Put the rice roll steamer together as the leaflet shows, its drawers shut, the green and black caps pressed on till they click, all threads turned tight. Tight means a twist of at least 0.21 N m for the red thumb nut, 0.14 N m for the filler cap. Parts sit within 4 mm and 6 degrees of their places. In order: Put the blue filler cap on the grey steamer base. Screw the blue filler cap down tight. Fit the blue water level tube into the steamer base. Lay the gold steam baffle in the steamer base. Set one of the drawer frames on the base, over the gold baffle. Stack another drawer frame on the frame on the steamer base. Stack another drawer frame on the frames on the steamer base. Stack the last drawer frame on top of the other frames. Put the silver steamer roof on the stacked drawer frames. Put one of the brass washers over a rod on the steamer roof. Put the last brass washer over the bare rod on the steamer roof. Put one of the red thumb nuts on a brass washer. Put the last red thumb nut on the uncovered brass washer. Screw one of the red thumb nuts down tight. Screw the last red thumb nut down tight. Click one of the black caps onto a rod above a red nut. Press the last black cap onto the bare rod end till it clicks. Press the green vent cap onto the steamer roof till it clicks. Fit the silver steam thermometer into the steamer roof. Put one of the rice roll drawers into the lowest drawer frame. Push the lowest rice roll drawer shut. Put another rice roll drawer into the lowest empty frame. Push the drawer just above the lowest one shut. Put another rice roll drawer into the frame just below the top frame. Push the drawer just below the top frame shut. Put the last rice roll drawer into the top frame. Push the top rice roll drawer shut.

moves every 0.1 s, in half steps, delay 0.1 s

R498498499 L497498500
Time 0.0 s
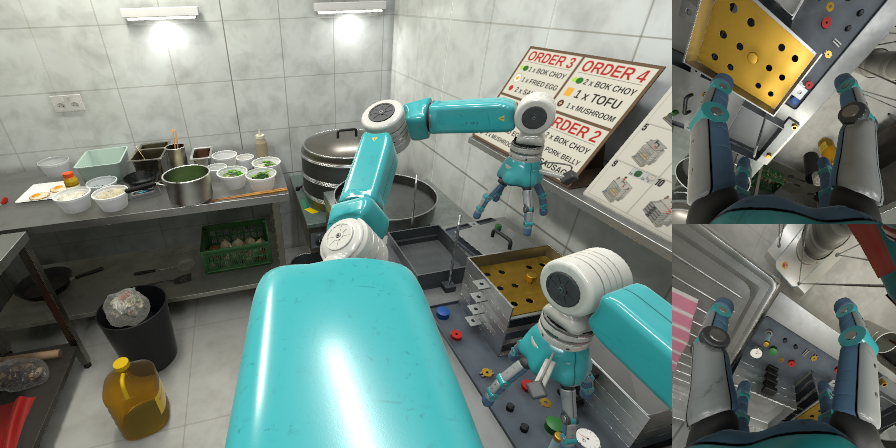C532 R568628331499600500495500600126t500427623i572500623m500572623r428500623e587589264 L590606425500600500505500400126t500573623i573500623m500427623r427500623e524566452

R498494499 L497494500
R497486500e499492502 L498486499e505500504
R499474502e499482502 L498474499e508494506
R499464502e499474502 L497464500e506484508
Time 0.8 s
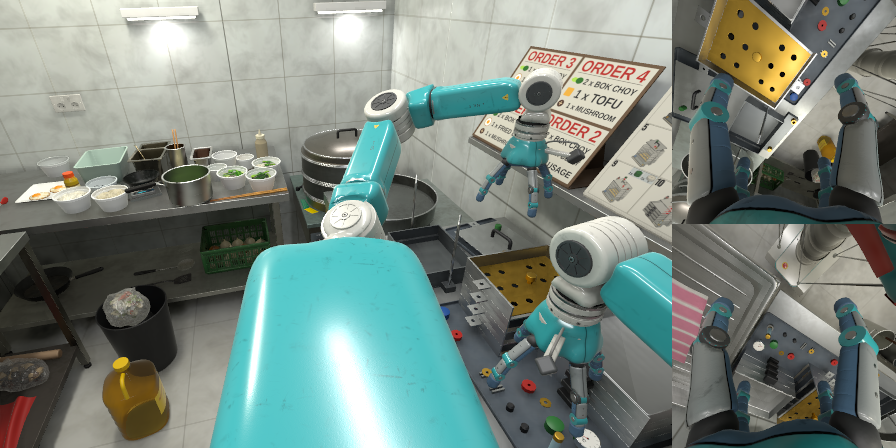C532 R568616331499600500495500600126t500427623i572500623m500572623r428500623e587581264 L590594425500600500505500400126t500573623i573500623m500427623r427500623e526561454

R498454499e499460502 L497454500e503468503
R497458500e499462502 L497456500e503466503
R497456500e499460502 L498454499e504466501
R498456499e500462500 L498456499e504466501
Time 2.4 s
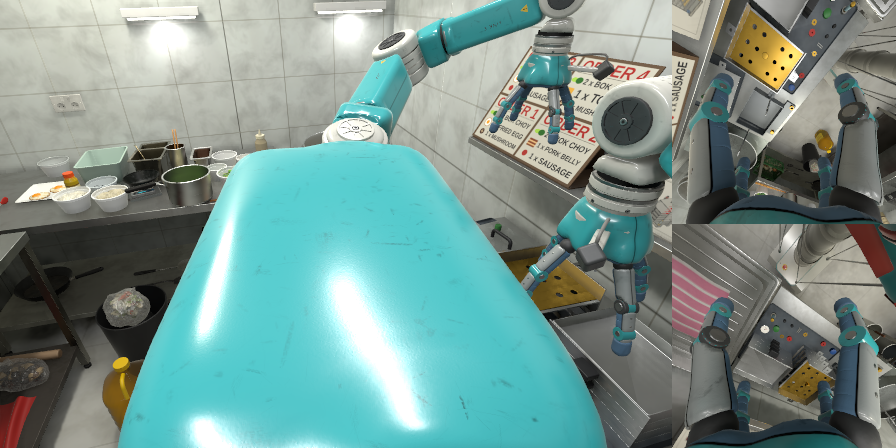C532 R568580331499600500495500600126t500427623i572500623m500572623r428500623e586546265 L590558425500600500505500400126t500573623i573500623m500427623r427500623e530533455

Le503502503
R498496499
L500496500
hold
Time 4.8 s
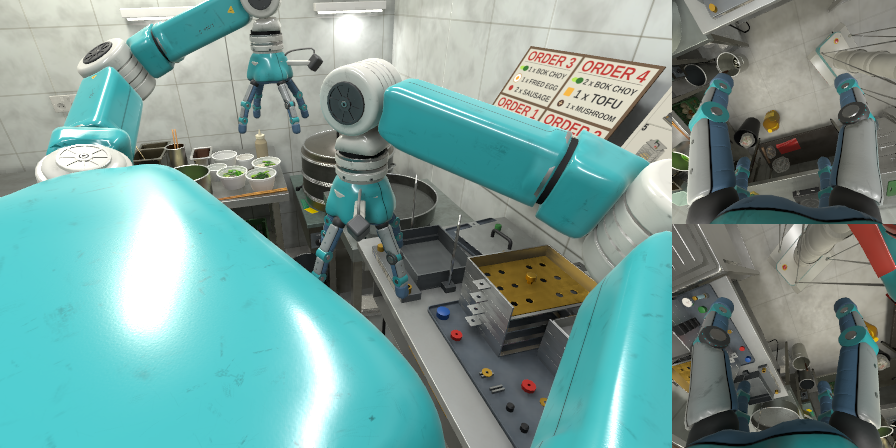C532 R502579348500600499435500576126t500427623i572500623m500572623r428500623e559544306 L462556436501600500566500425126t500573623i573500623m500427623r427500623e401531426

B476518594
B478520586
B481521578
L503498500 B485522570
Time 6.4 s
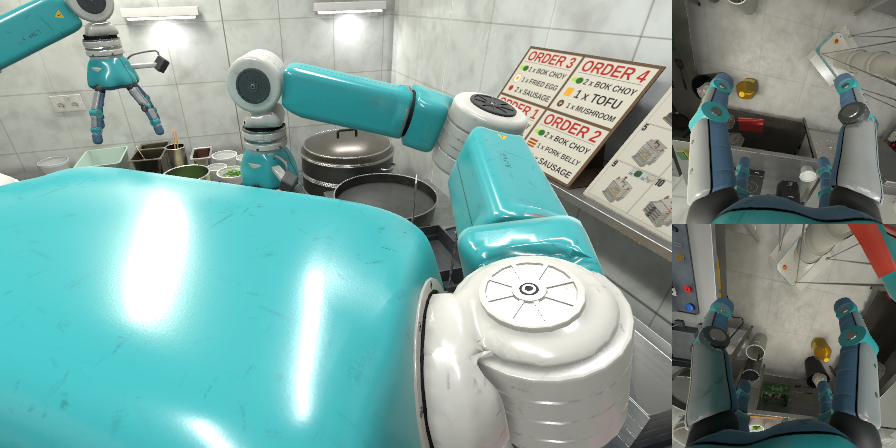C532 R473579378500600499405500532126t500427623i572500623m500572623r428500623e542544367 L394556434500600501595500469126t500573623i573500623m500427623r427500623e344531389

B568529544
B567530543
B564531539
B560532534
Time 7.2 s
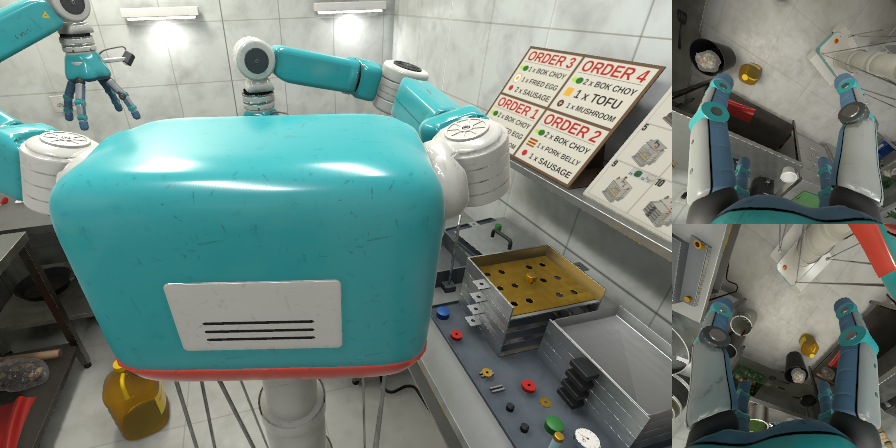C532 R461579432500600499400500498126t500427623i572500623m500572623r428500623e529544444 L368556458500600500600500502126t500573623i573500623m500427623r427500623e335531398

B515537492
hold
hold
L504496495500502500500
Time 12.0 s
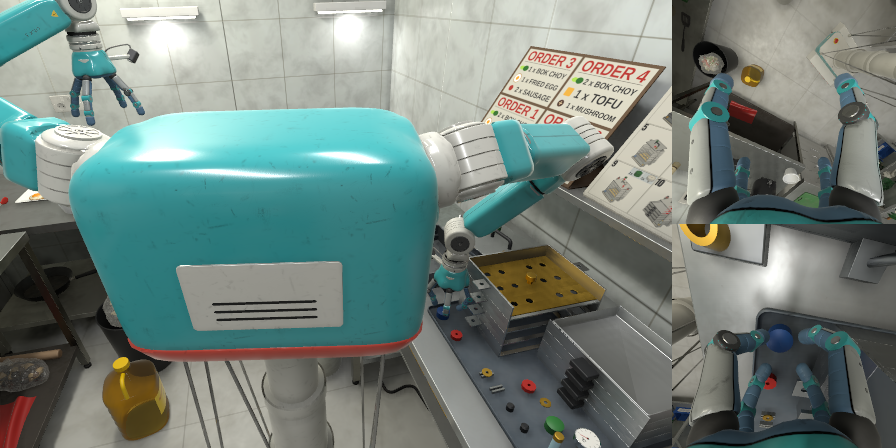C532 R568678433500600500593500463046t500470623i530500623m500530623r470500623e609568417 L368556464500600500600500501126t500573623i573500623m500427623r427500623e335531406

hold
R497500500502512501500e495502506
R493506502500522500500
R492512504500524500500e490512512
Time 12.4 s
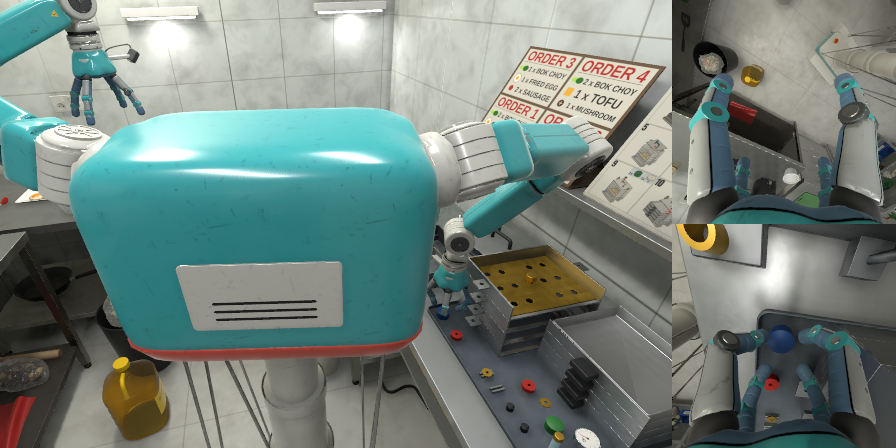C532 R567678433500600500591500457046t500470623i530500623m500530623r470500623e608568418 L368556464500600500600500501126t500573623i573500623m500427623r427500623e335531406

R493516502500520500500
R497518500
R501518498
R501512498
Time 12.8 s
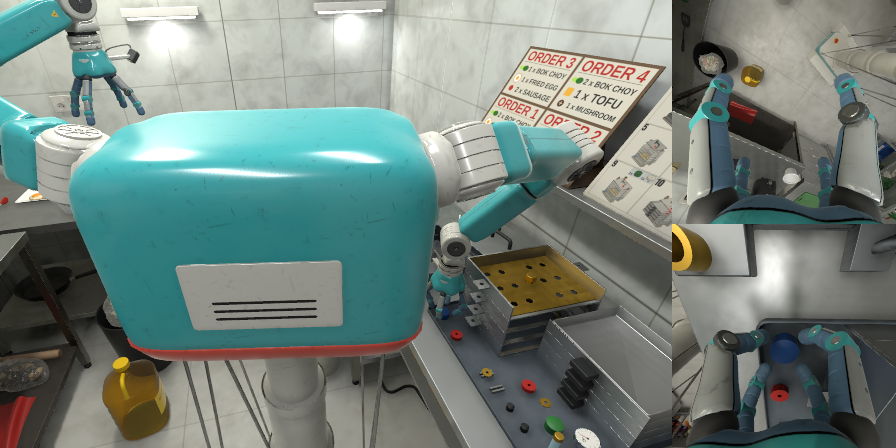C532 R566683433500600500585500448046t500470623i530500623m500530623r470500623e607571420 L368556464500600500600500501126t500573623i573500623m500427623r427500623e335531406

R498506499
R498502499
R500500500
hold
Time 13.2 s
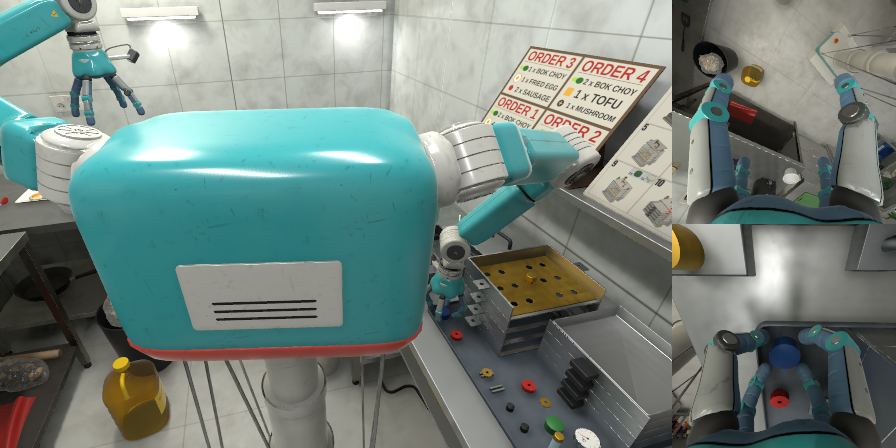C532 R566684433500600500585500448046t500470623i530500623m500530623r470500623e606572420 L368556464500600500600500501126t500573623i573500623m500427623r427500623e335531406

L500498497
Rt500504500i496500500m500496500r504500500
hold
Rt500504500i495500500m500495500r505500500
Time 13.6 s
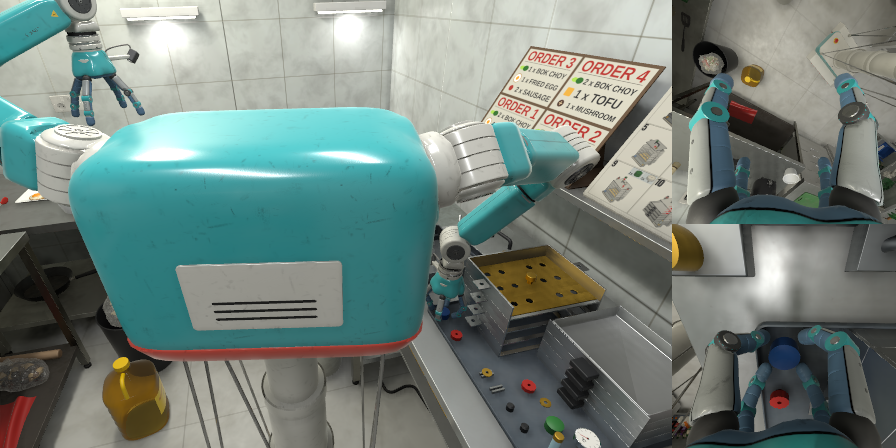C532 R566684434500600500585500448043t500472623i528500623m500528623r472500623e606573420 L368556464500600500600500501126t500573623i573500623m500427623r427500623e335531406

Rt500504500i495500500m500495500r505500500
Rt500504500i495500500m500495500r505500500
Rt500504500i495500500m500495500r505500500
Rt500504500i495500500m500495500r505500500
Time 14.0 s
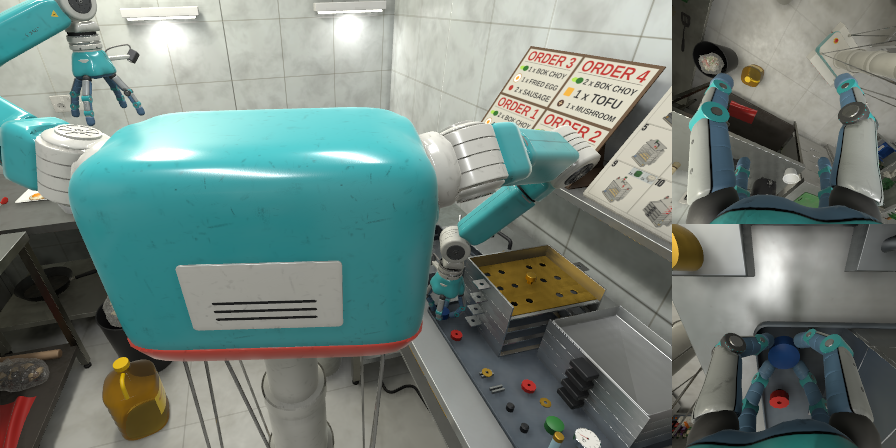C532 R566684434500600500585500448032t500477623i523500623m500523623r477500623e606572420 L368556464500600500600500501126t500573623i573500623m500427623r427500623e335531406

Rt500501500i499500500m500499500r501500500
Rt500503498i494500497m500494497r506500497
Rt500507497i489500495m500489495r511500495
Rt500510495i486500493m500485493r515500493
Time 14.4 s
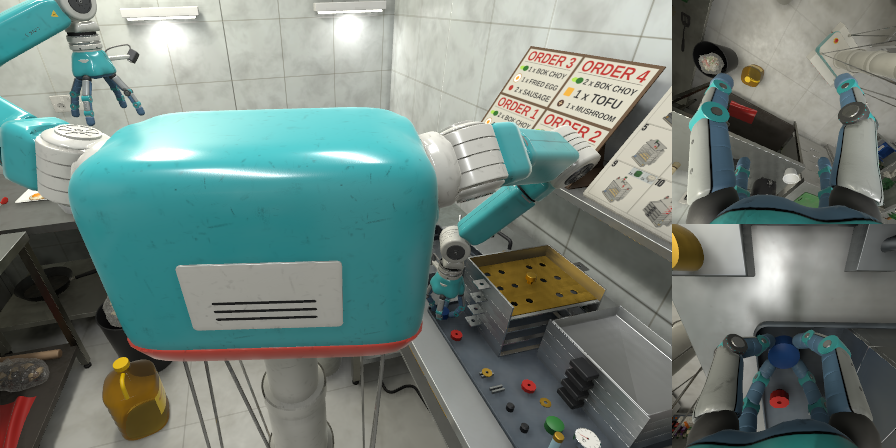C532 R566684434500600500585500448030t500478623i521500623m500521623r478500623e606572420 L368556464500600500600500501126t500573623i573500623m500427623r427500623e335531406

Rt500509496i487500494m500487494r514500494
hold
Rt500508497
hold
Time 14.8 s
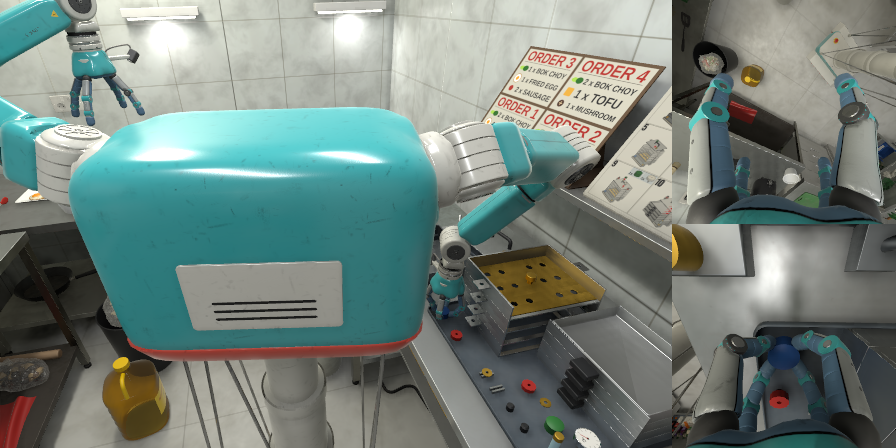C532 R566684434500600500585500448028t500479622i521500622m500521622r479500623e606572420 L368556464500600500600500501126t500573623i573500623m500427623r427500623e335531406

hold
R501478498t500512494i481500491m500481491r519500490
R500460500500502500500t500514493i479500489m500479489r521500489
R496456505500504500500
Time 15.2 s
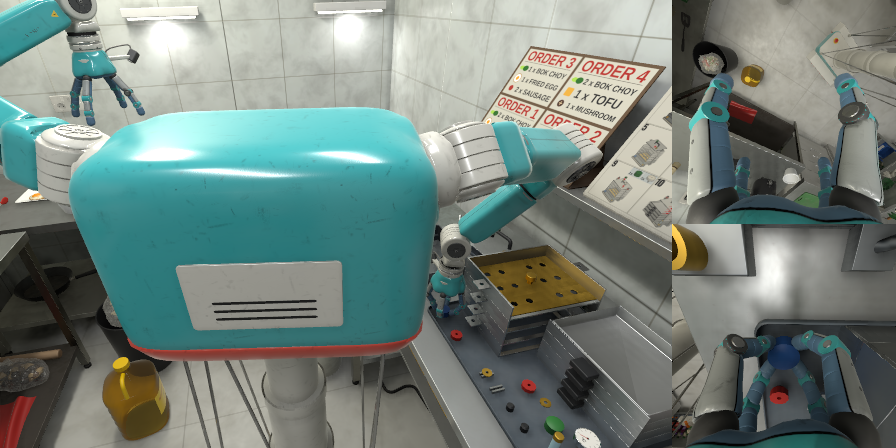C532 R566682434500600500585500448028t500479622i520500622m500520622r479500622e606571420 L368556464500600500600500501126t500573623i573500623m500427623r427500623e335531406

R492462509500506500500
R484464525500514500500r521500489
R474464543500526500500
R463460563500538500500
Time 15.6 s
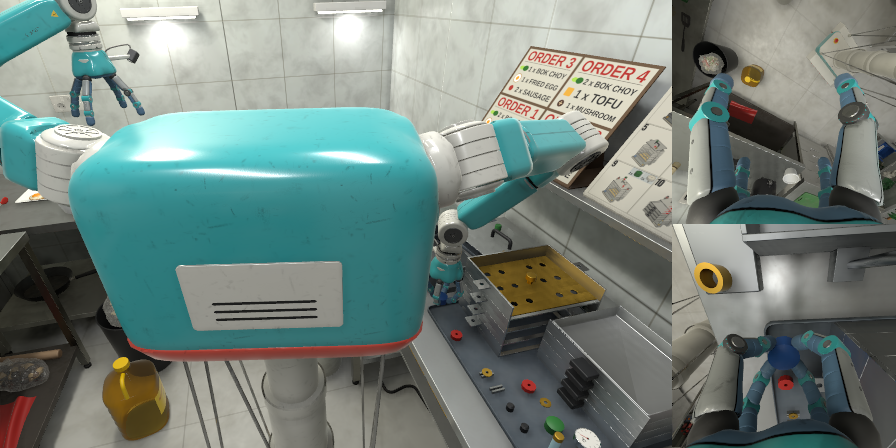C532 R564674438500600500580500441027t500480622i520500622m500520622r480500622e607566420 L368556464500600500600500501126t500573623i573500623m500427623r427500623e335531406

R455460577498550499500
R451462589501560498500
R447468597501566498500
R445480603500570500500
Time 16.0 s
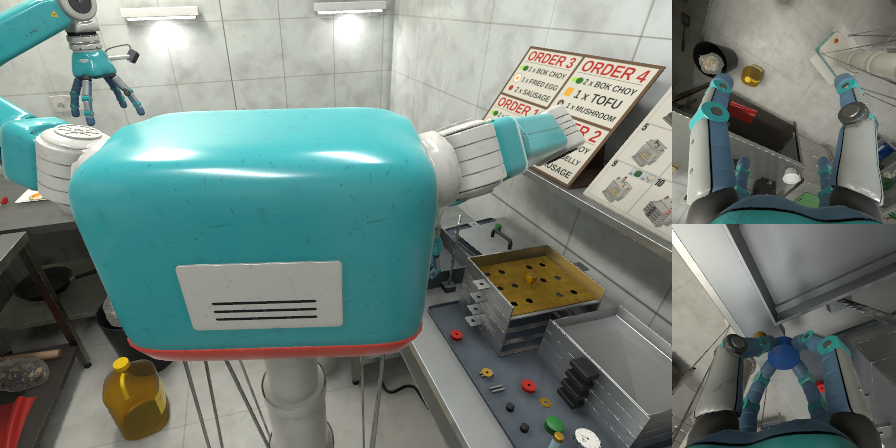C532 R553666455501600500551500414027t500480622i520500622m500520622r480500622e601564428 L368556464500600500600500501126t500573623i573500623m500427623r427500623e335531406

R445490608502572501500
R445496611503572500500
R445500608501570498500
R449500601500566500500
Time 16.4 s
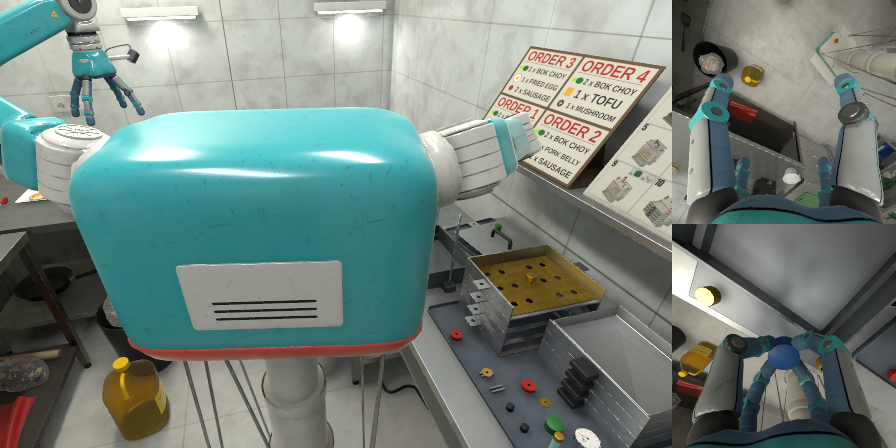C532 R540664483500600499491499400027t500480622i520500622m500520622r480500622e583572441 L368556464500600501600500501126t500573623i573500623m500427623r427500623e335531406

R454500592503560500500e419524536
R462504575503550500500e422522531
R468506562503540500500 L500496497
R482516540503526500500
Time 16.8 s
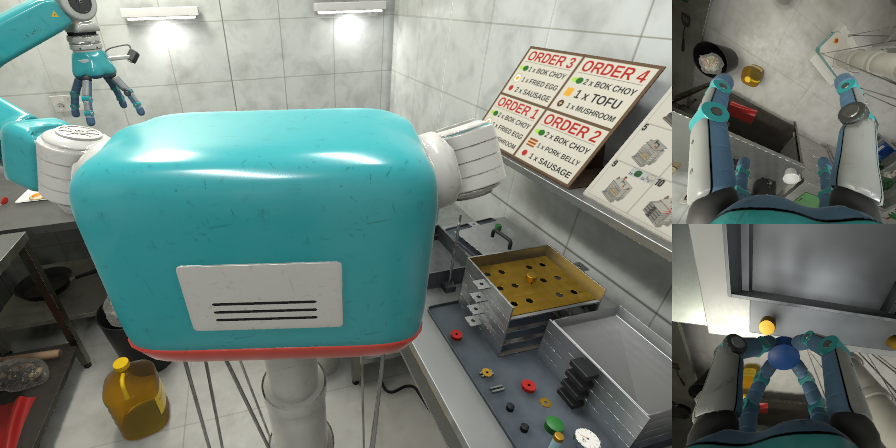C532 R531665498500600499457499410027t500480622i520500622m500520622r480500622e570576447 L368556464500600500600500501126t500573623i573500623m500427623r427500623e335531406

R490526521501514498500
R498518509501506498500
hold
hold
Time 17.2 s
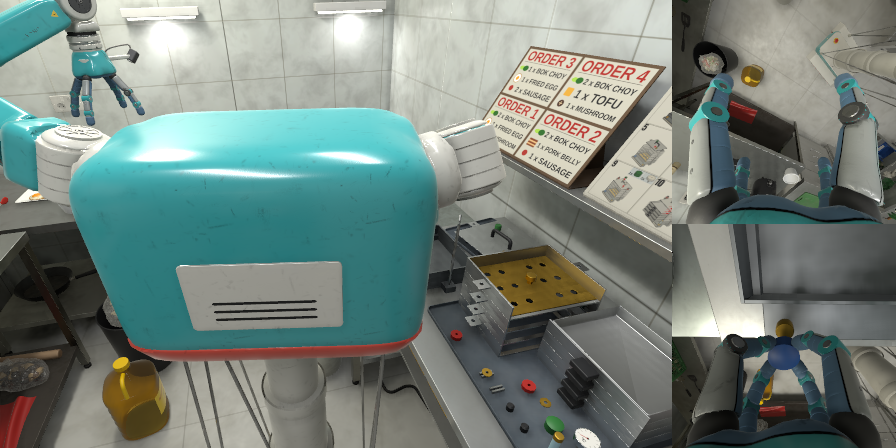C532 R529670503500600500448500415027t500480622i520500622m500520622r480500622e560581448 L368556464500600500600500501126t500573623i573500623m500427623r427500623e335531406

hold
hold
hold
R501498498
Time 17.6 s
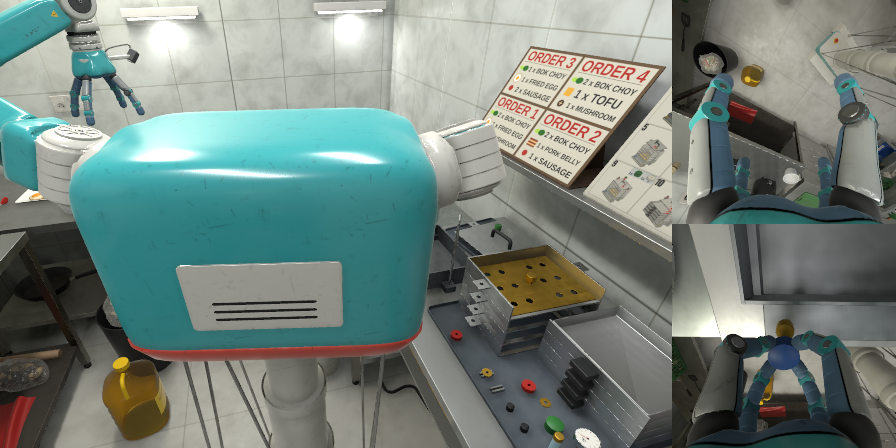C532 R529670503500600500448500415027t500480622i520500622m500520622r480500622e561581448 L368556464500600500600500501126t500573623i573500623m500427623r427500623e335531406

R504502498
R506506500
R506506500
R507504498
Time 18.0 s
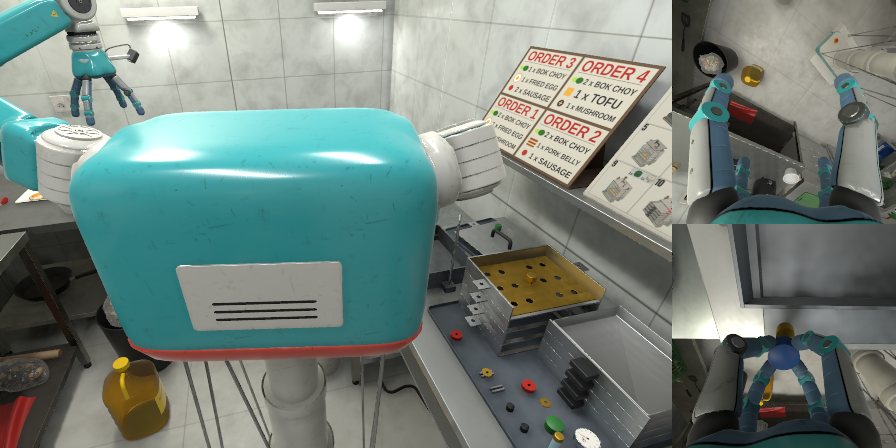C532 R530671503500600500448500415027t500480622i520500622m500520622r480500622e560582448 L368556464500600500600500501126t500573623i573500623m500427623r427500623e335531406

R508504499
R507504501
R504506498
R501506498
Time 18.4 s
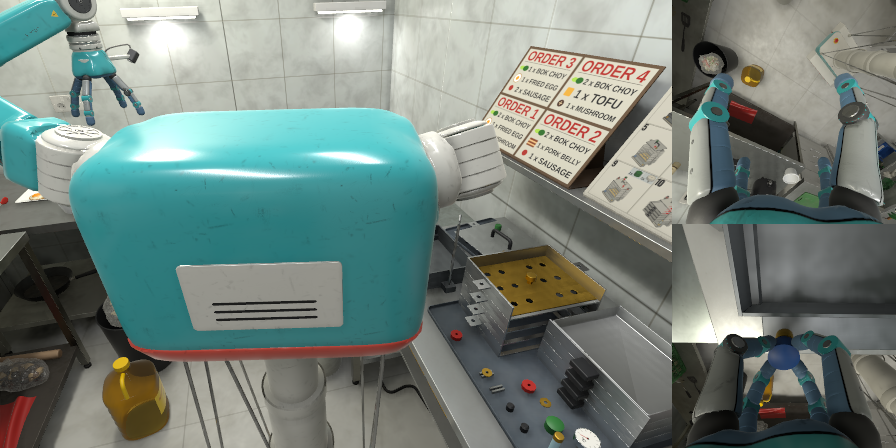C532 R532673503500600500448500415027t500480622i520500622m500520622r480500622e560583448 L368556464500600500600500501126t500573623i573500623m500427623r427500623e335531406

R501506498
R500508497
R500508497
R500508500
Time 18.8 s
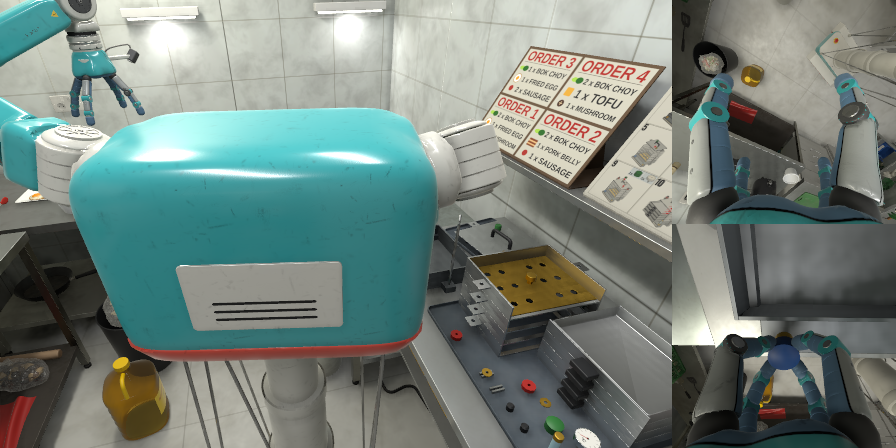C532 R532675503500600500448500415027t500480622i520500622m500520622r480500622e559585447 L368556464500600500600500501126t500573623i573500623m500427623r427500623e335531406

R500508500
R500506497
hold
hold
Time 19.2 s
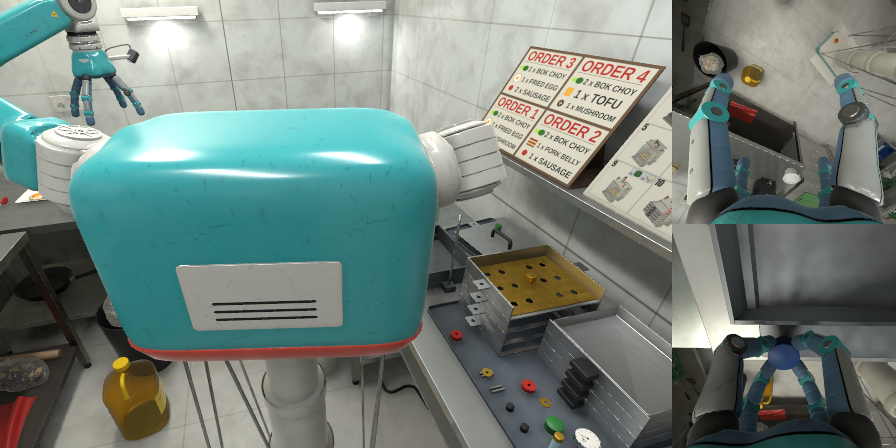C532 R532677503500600500448500415027t500479622i520500622m500520622r480500622e558586447 L368556464500600500600500501126t500573623i573500623m500427623r427500623e335531406

hold
R498494499t500507497i489500495m500489495r511500495
R498492499t500501500i499500500m500499500r501500500
R498480499t500499500i501500500m500501500r499500500
R501470498t500497500i502500500m500502500r498500500
R501476498t500497500i503500500m500503500r497500500
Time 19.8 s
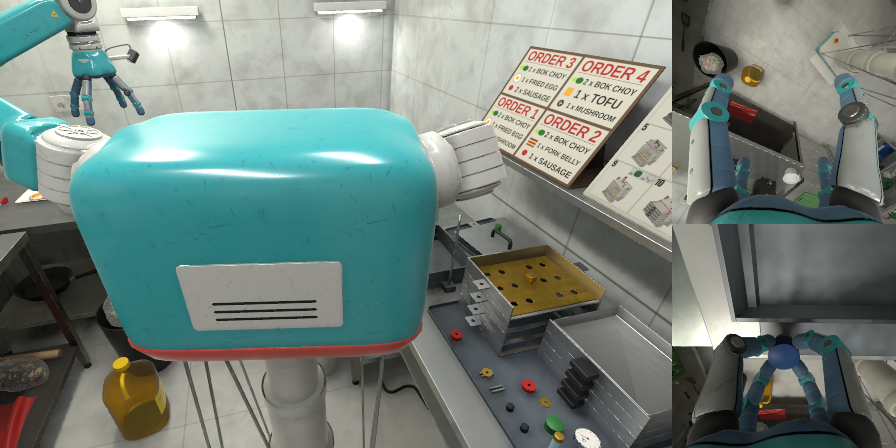C532 R532674503500600500448500415031t500478623i522500623m500522623r478500623e560584447 L368556464500600500600500501126t500573623i573500623m500427623r427500623e335531406

hold
Rt500499500i502500500m500502500
Rt500499500i502500500m500502500r498500500
R501498498500494500500t500503500i497500500m500497500r503500500
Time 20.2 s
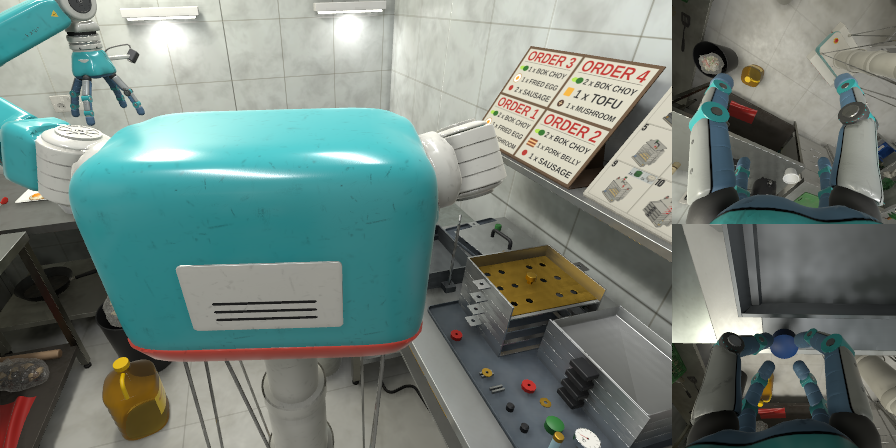C532 R532673503500600500448500415036t500475623i524500623m500524623r475500623e560583447 L368556464500600500600500501126t500573623i573500623m500427623r427500623e335531406

R501498498500466500500t500510501i489500501m500489501r511500501
R500498500500438500500t500507498i489500496m500489496r511500496
R498496499498424499500t500501500i498500500m500498500r502500500e496496502
R500496497498420499500t500503500i497500500m500497500r503500500
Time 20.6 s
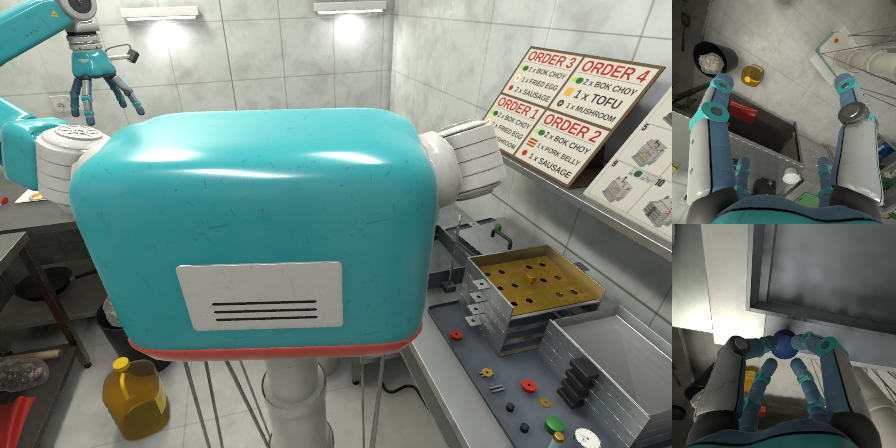C532 R532673504500600500470500404022t500482623i518500623m500518623r482500623e560584447 L368556464500600500600500501126t500573623i573500623m500427623r427500623e335531406

R500496500500420500500t500513495i483500492m500483492r517500492
R501498498500426500500t500501501i499500501m500499501r501500501
R501498498500454500500t500504498i494500497m500494497r506500497
Rt500512493i483500489m500483489r517500489
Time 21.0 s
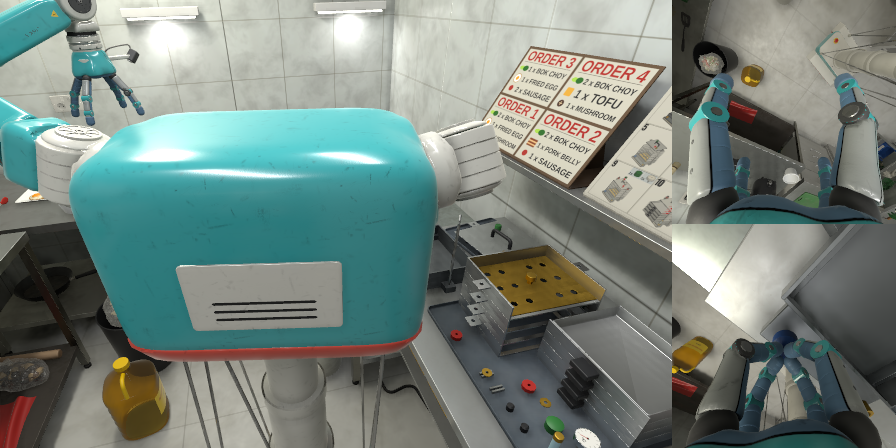C532 R532673504500600500528500404006t500489620i508500619m500508619r492500619e560584447 L368556464500600500600500501126t500573623i573500623m500427623r427500623e335531406

R498498499500498500500t500502499i497500499m500497499r503500499
Rt500508496i487500493m500487493r513500493
R500496497t500493504i508500505m500508504r492500505
Rt500497502i503500502m500502502r497500502
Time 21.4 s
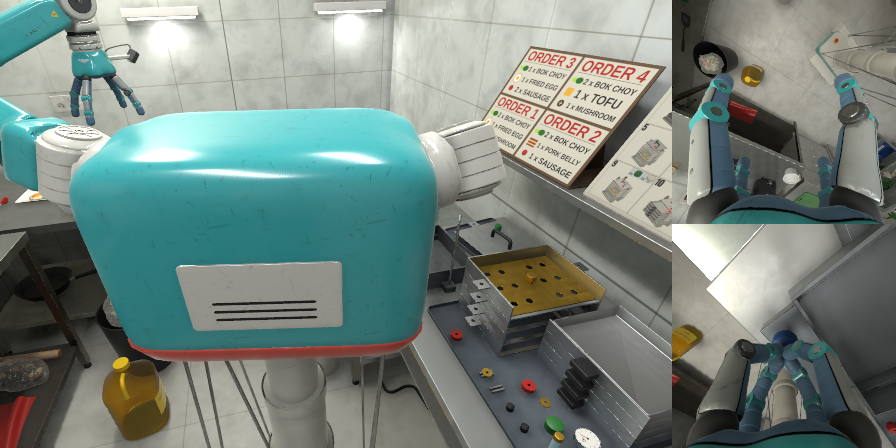C532 R532673504500600500535500406003t500491620i506500619m500507619r494500619e560584447 L368556464500600500600500501126t500573623i573500623m500427623r427500623e335531406

Rt500495503i508500504m500506503r492500504
R501498498i505500502m500504502r495500502
R501504498
R500508497500506500500
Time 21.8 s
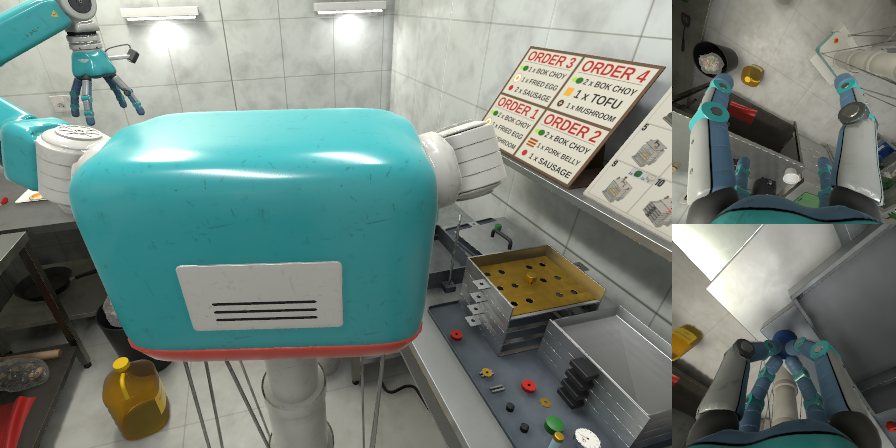C532 R532673503500600500535500406012t500487623i512500622m500512622r487500623e560584447 L368556464500600500600500501126t500573623i573500623m500427623r427500623e335531406

R498510499500540500500
R498512499502576501500
R498514499502592501500
R497512497500596503500
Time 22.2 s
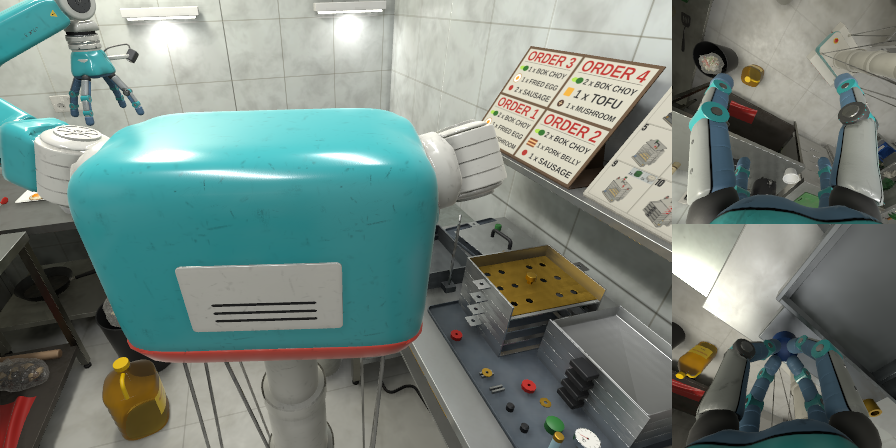C532 R532673504500600500498500400015t500486623i514500623m500514622r487500623e559585447 L368556464500600501600500501126t500573623i573500623m500427623r427500623e335531406

R497512497502596501500
R497512497500596500500m500501502r498500501
R497512497502596501500
R497512497502596501500
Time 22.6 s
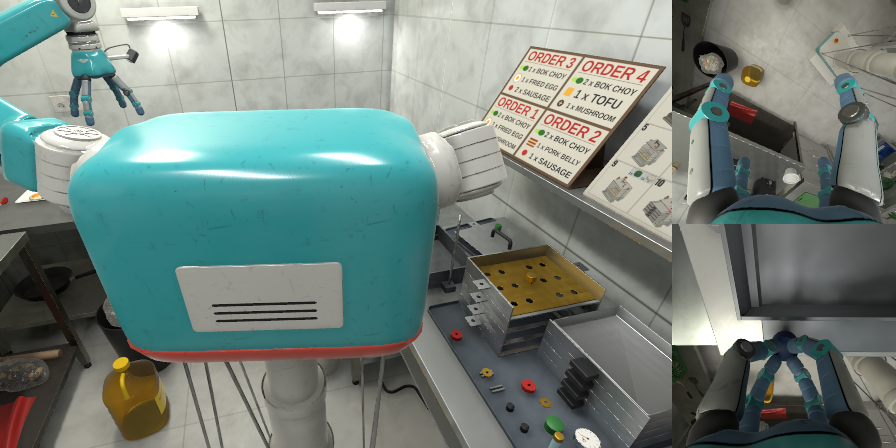C532 R532674503500600500440500420014t500486623i514500623m500513622r487500623e559586447 L368556464500600501600500501126t500573623i573500623m500427623r427500623e335531406

R498512499502596501500m500503502
R498512499502598501500i499500501m500503503r501500500
R500512497502596501500m500504503r501500500
R500512497502596501500
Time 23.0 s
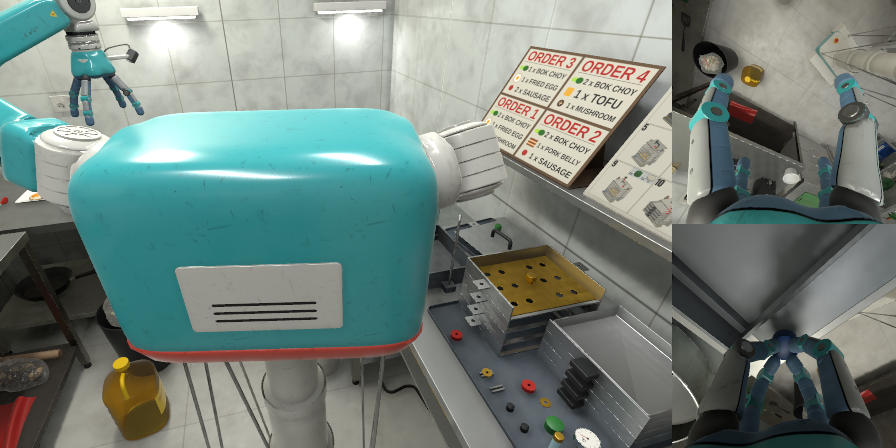C532 R532674504500600500402500480013t500486623i515500623m500512622r485500623e560587446 L368556464500600501600500501126t500573623i573500623m500427623r427500623e335531406

R498514496500596503500
R497514497500596503500m500505502
R497514497500596500500m500506502
R498512499500596500500i499500501
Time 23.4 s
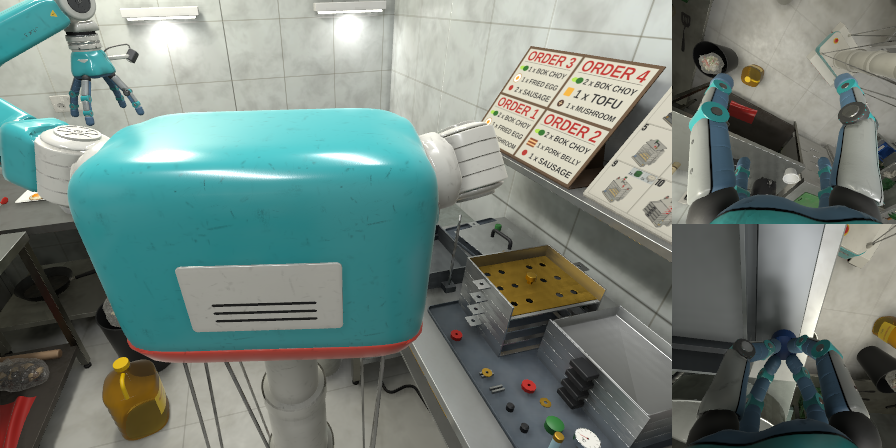C532 R532674504499600500413499549013t500486623i514500623m500512623r486500623e560588445 L368556464500600501600500501126t500573623i573500623m500427623r427500623e335531406

R498512499502596501500
R500512497502596501500i500500501m500499499
R500512497502596501500m500497499
R500512497500598500500i501500501
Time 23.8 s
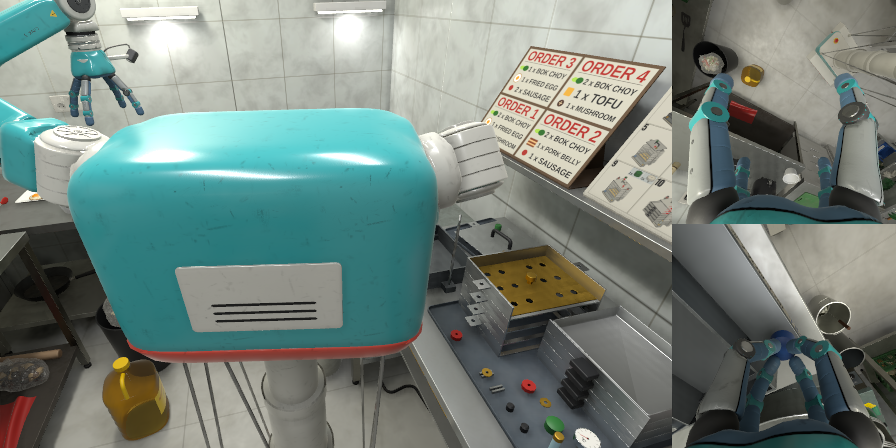C532 R532674504500600500466500594018t500486623i513500623m500517624r485500623e560590445 L368556464500600501600500501126t500573623i573500623m500427623r427500623e335531406

R500514497500598500500m500498499
R500514497500596503500i502500501r502500499
R498514496500596503500r503500499
R498512496502598501500
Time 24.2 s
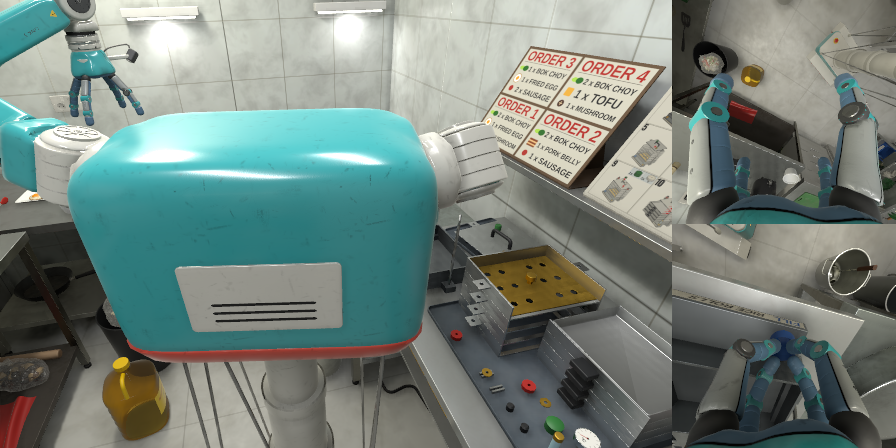C532 R532674504500600500536500593015t500486623i513500623m500514623r484500623e560591444 L368556464500600501600500501126t500573623i573500623m500427623r427500623e335531406

R498512496500596500500i503500501
R497514495500596503500
R495514496502596501500r504500499
R495512496502596501500i503500502r505500500
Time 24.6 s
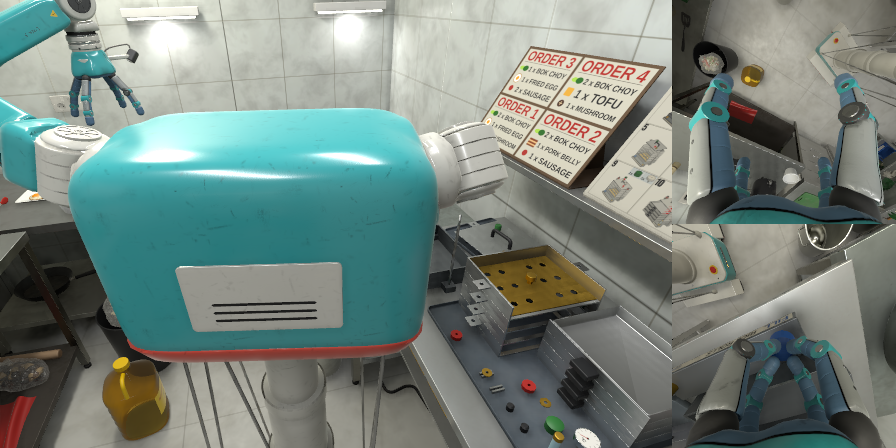C532 R532674504500600500589500546015t500486623i513500623m500514623r484500623e560593443 L368556464500600501600500501126t500573623i573500623m500427623r427500623e335531406

R495512496502596501500t500499501
R494512498500596503500
R494514498500596503500i502500501
R496514499502594501500
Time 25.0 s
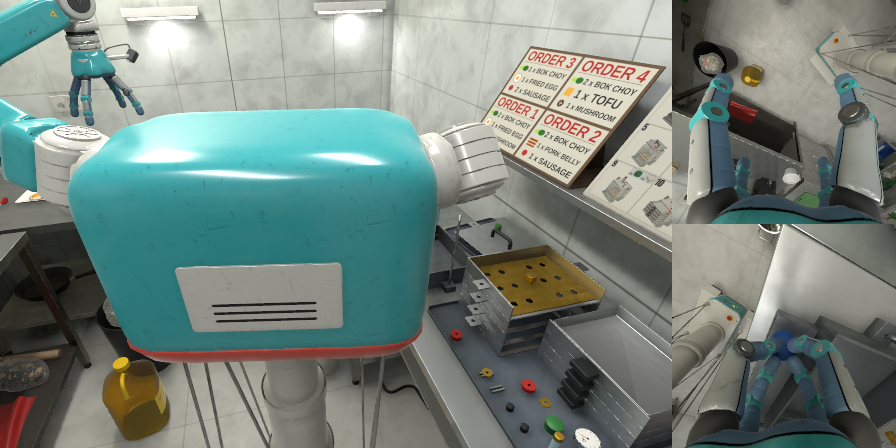C532 R533674503501600500597499476016t500485624i515500624m500514623r485500623e559595442 L368556464500600501600500501126t500573623i573500623m500427623r427500623e335531406

R494514500502564501500
R494512500502528501500
hold
hold
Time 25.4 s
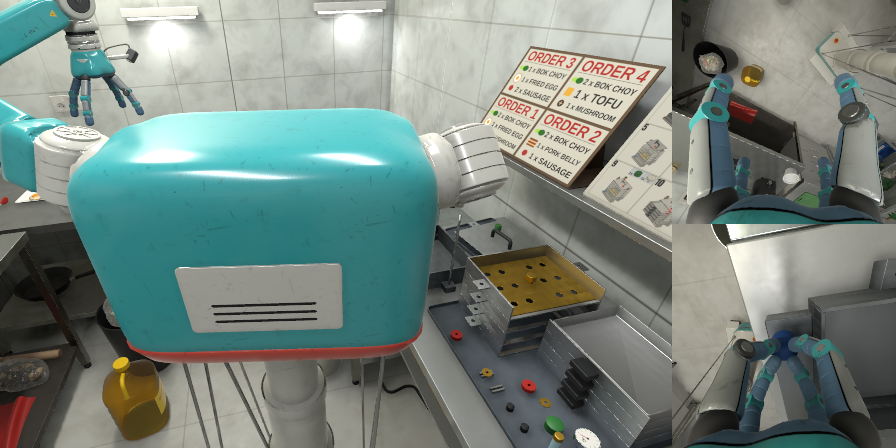C532 R532674503500600500576500435016t500485624i516500624m500514623r486500623e559596441 L368556464500600501600500501126t500573623i573500623m500427623r427500623e335531406

R497502500i499500500
R497494500500492500500
R497492500500450500500
R500494500500406500500r500500499e505488507
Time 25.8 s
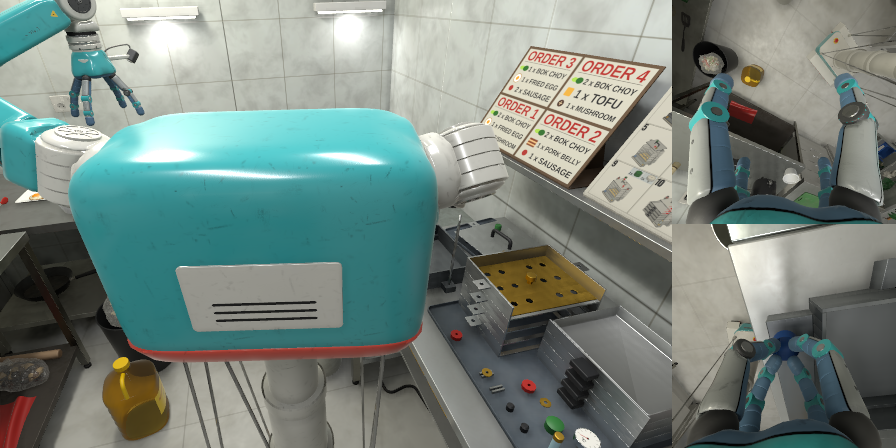C532 R532674503500600500577500436016t500485624i516500624m500515623r488500623e559596441 L368556464500600500600500501126t500573623i573500623m500427623r427500623e335531406

R500496497500388500500i499500499r498500500
R501496498500384500500r497500500
R501496498498382499500
R501496498498384499500
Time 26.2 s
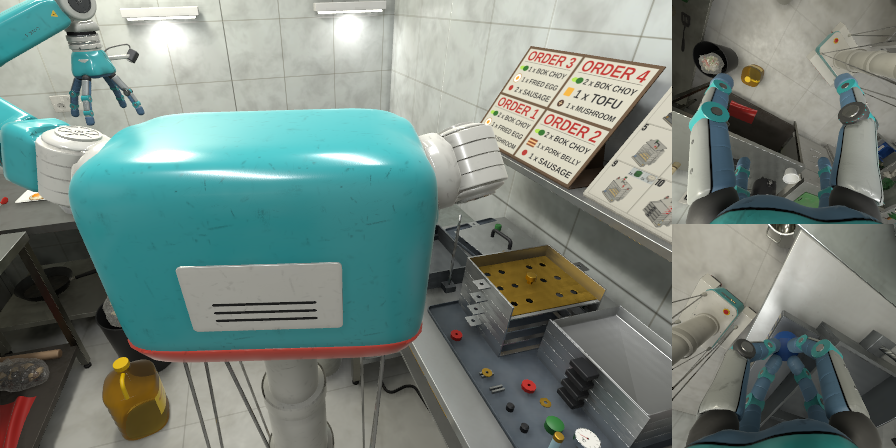C532 R532673504500600500598500520016t500485624i514500623m500515623r487500623e560594443 L368556464500600500600500501126t500573623i573500623m500427623r427500623e335531406

R501498498498384499500
R500498497500382500500e500488506
R498498499500382500500
R500496500498382499500
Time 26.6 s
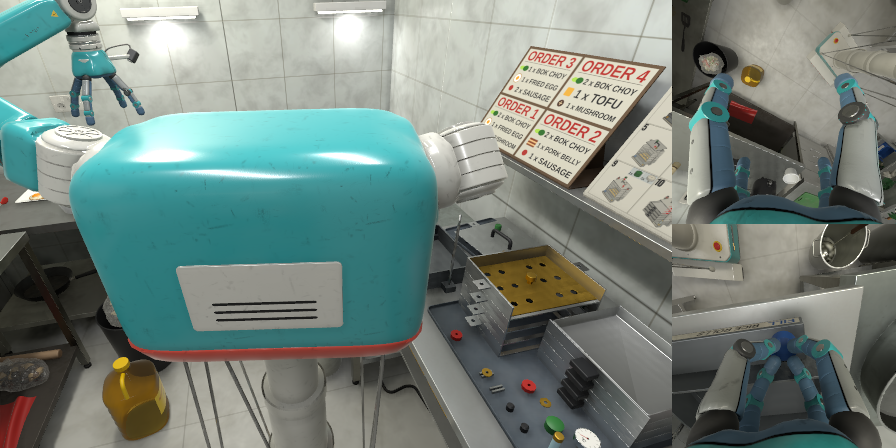C532 R532673503500600500547500588016t500485624i514500623m500515623r486500623e561592443 L368556464500600500600500501126t500573623i573500623m500427623r427500623e335531406

R500498497498382499500
R500498497500382500500
R501498498500382500500
R501496498498384499500
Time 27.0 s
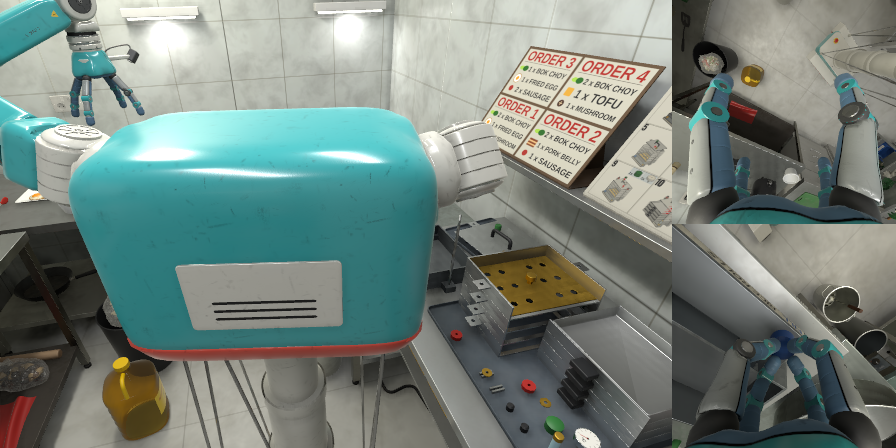C532 R532673504500600500471500596016t500485624i514500623m500515623r486500623e561591444 L368556464500600500600500501126t500573623i573500623m500427623r427500623e335531406

R501496498498382499500e499490507
R498498499498382499500
R500496500501382498500
R500498497500382500500
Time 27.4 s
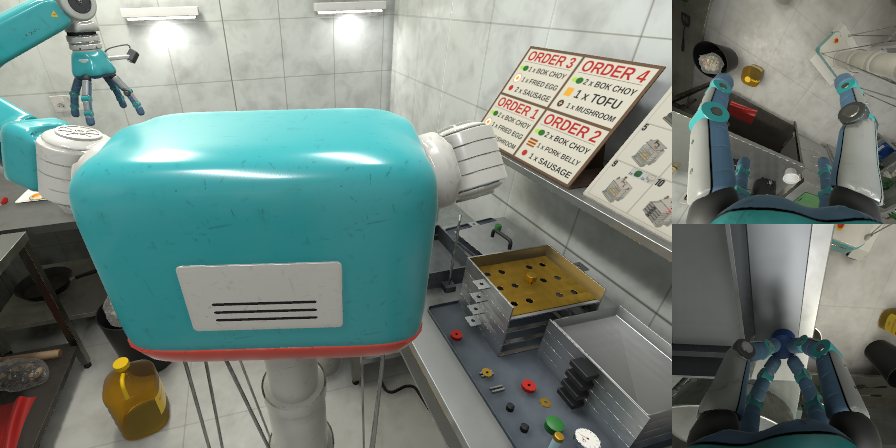C532 R532673504500600500408500539016t500485624i514500623m500515623r486500623e560590445 L368556464500600500600500501126t500573623i573500623m500427623r427500623e335531406

R503500497498382499500
R500502497498392499500
R498500499500432500500
R500498500500476500500
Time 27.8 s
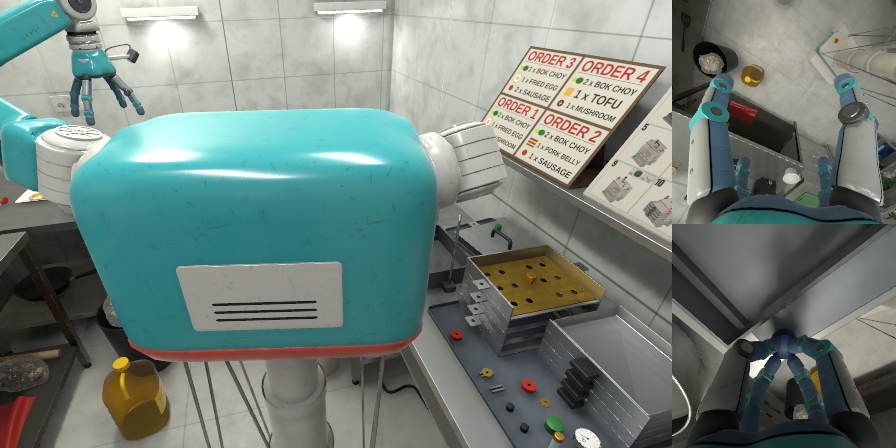C532 R532674503500600500411500455016t500485624i514500623m500515623r486500623e560590445 L368556464500600500600500501126t500573623i573500623m500427623r427500623e335531406

hold
hold
R500500497
R500504497
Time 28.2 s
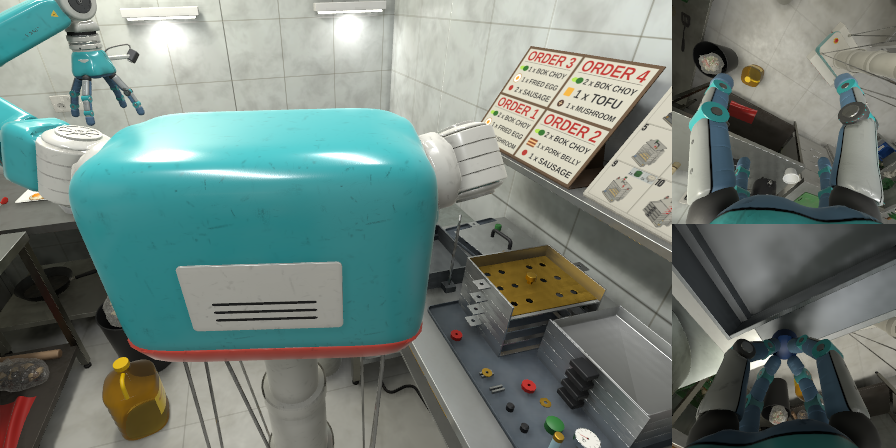C532 R532674504500600499416499446016t500485624i515500623m500515623r486500623e560590445 L368556464500600500600500501126t500573623i573500623m500427623r427500623e335531406

R500508497500506500500
R498510499502538501500i500500501
R498510499502574501500
R498512499502590501500i500500502
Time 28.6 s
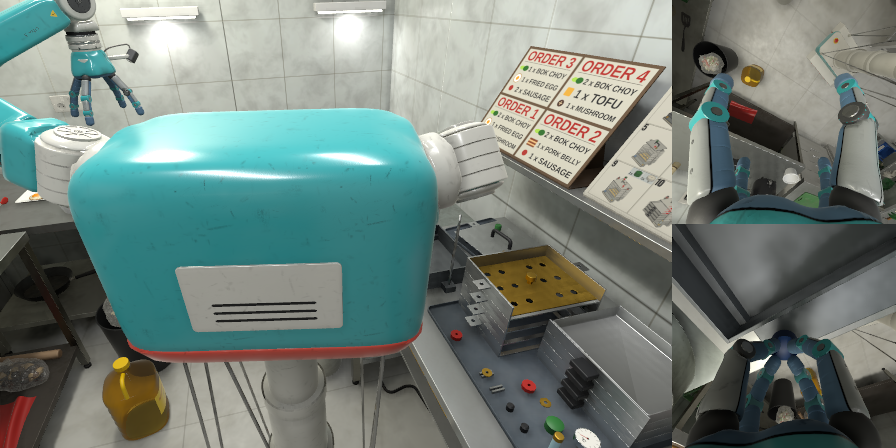C532 R532674504500600500410500456016t500485624i514500622m500515623r486500623e560590445 L368556464500600501600500501126t500573623i573500623m500427623r427500623e335531406

R498512499502594501500
R497512497502594501500
R496512499502594501500
R497512500502594501500
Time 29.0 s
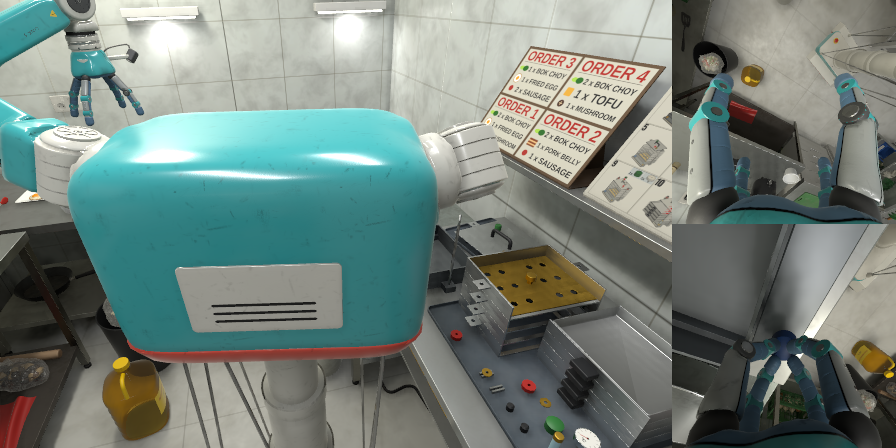C532 R532674503500600500403500522016t500485624i513500622m500515623r486500623e560592444 L368556464500600501600500501126t500573623i573500623m500427623r427500623e335531406

R497512500502596501500t500501499i502500502
R498512499502596501500i502500503
R498512499502594501500i503500503
R498512499502594501500
